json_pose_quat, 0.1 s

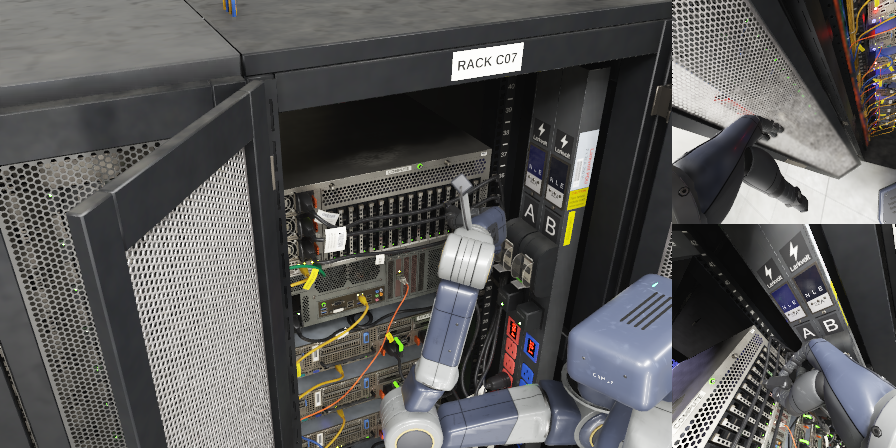R 357 -347 1697, 67 -67 -32, -71 -71 -1, 7, tips 15 31 124, 16 61 125, 7 45 63, -10 42 56, -22 42 51. L 327 212 1427, 0 0 -100, -100 0 0, 96, tips 15 12 123, 21 -106 124, 4 -106 125, -13 -107 122, -28 -104 102. Camera 150 646 2252, 35 -79 -50, -92 -39 -3
{"right": {"position": [0.357, -0.347, 1.697], "rotation": [0.221, 0.751, -0.314, 0.538], "gripper": 0.007, "thumb": [0.015, 0.031, 0.124], "index": [0.016, 0.061, 0.125], "middle": [0.007, 0.045, 0.063], "ring": [-0.010, 0.042, 0.056], "little": [-0.022, 0.042, 0.051]}, "left": {"position": [0.327, 0.212, 1.427], "rotation": [0.001, 0.707, -0.707, 0.000], "gripper": 0.096, "thumb": [0.015, 0.012, 0.123], "index": [0.021, -0.106, 0.124], "middle": [0.004, -0.106, 0.125], "ring": [-0.013, -0.107, 0.122], "little": [-0.028, -0.104, 0.102]}}

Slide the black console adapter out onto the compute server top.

{"right": {"position": [0.358, -0.347, 1.696], "rotation": [0.221, 0.751, -0.314, 0.537], "gripper": 0.000, "thumb": [0.021, 0.072, 0.102], "index": [0.025, 0.019, 0.100], "ring": [-0.011, 0.043, 0.056]}, "left": {"position": [0.328, 0.211, 1.427]}}
